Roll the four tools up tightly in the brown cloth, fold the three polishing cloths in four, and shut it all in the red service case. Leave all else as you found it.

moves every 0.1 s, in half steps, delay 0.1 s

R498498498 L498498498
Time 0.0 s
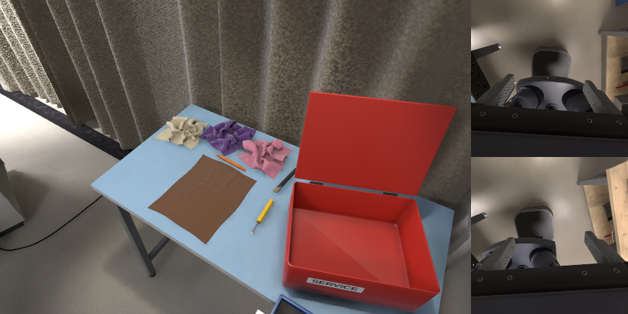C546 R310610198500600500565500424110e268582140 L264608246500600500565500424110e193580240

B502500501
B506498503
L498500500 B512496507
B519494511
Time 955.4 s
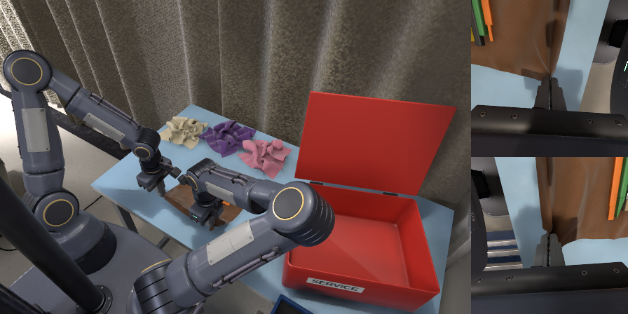C546 R483702376500600500553500585002e531611323 L441702405500600500447501415002e382591408

R511472504500500500500 L508472501
R509472503 L506472501
R509474503 L506474501
R509474503 L508474501
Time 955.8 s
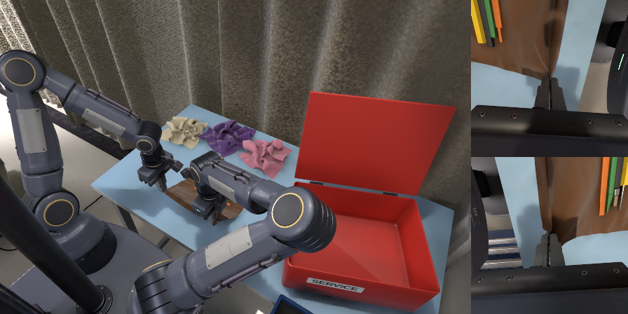C546 R486697377500600500553500585002e530609319 L442697405500600500447500415002e380590406

R509474503 L506474501
R509474505 L506474501
R507476503 L506476501
R505478503 L504478501
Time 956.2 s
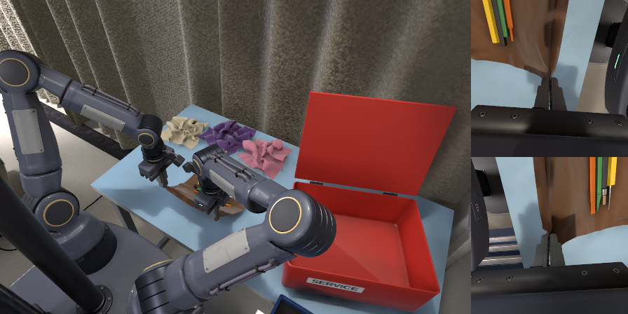C546 R488692378500600500553500585002e529607316 L444691406500600500447500415002e379589404

R502478502 L502480502
R502480502 L500480502
R502480502 L500480502
R501482504 L500482502
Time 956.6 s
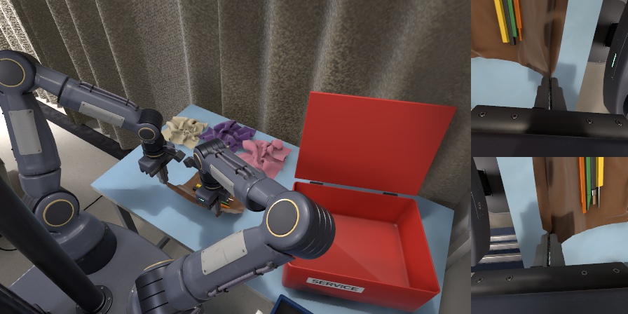C546 R488687378500600500553500585002e527606315 L445688406500600500447500416002e377589403

R503482504e502502500 L502482502
R502482502 L500482502
R502484502 L500484500
R500488500 L500488500
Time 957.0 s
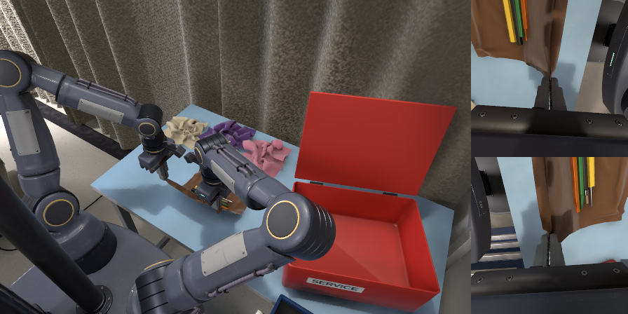C546 R489684379500600500554500584002e528606314 L445684407500600500446500416002e376588402

hold
hold
hold
R500496502 L500496500
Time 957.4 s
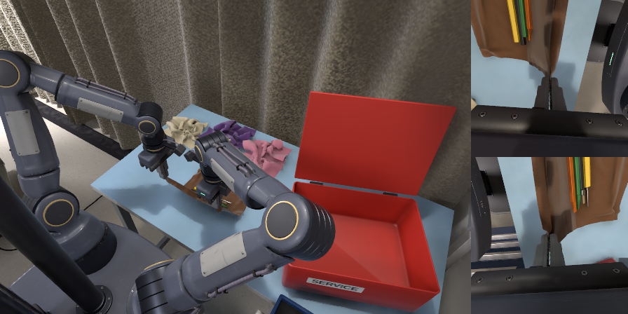C546 R489683379500600500553500585002e527605314 L445683407500600499447500415002e376588402

R503494506 L503494504
R506492509 L506490509
R508488511 L508488511
R510488512 L510484512
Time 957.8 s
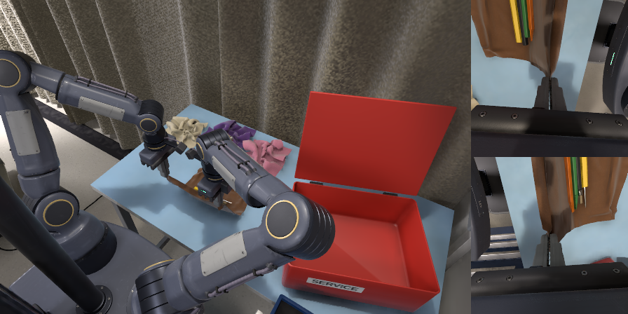C546 R490682381500600500553500585002e527605315 L447682409500600499447500415002e376588402

R510488512 L510484512
R510488512 L510486512502500500500
R510486512 L510486512
R510488512 L510486512
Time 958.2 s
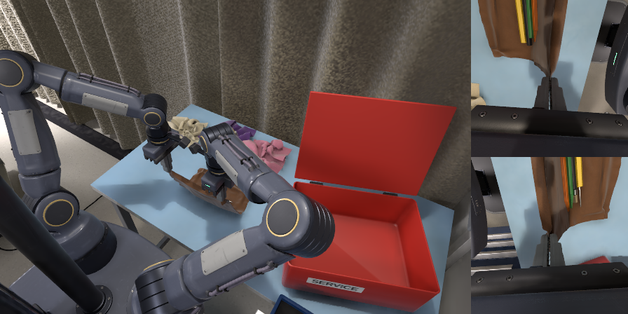C546 R493680384500600500553500584002e528606315 L449679411500600500446500416002e377589403

R508490511500500500500 L508486511
R506490509 L506488509
R503490508 L505490507
R505490507 L505490507
